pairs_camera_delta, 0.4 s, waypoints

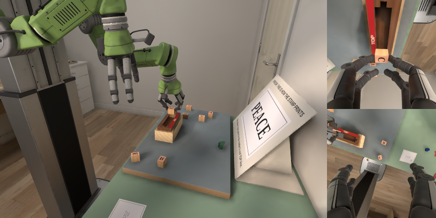R -102 -61 509, 8 88 47, 3 47 -88, 126, tips 18 -74 147, 18 74 147, -18 74 147, -18 -74 147. L 41 -16 820, 13 70 71, -95 -12 29, 26, tips 18 21 147, 18 -21 147, -18 -14 145, -18 14 145. Base. Camera 1212, -1 -91 -40

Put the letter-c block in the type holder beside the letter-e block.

R: position x=+0 y=+0 z=+0 rotation rx=+0.0 ry=+0.0 rz=-0.1 | L: position x=+1 y=+11 z=+7 rotation rx=-0.7 ry=-0.1 rz=+0.2 grip=-15 thumb thumb_x=+0 thumb_y=-4 thumb_z=-1 index index_x=+0 index_y=+6 index_z=-1 middle middle_x=+0 middle_y=-2 middle_z=+1 ring ring_x=+0 ring_y=+2 ring_z=+1 | base forward=+0 left=+0 turn_left=+0.0
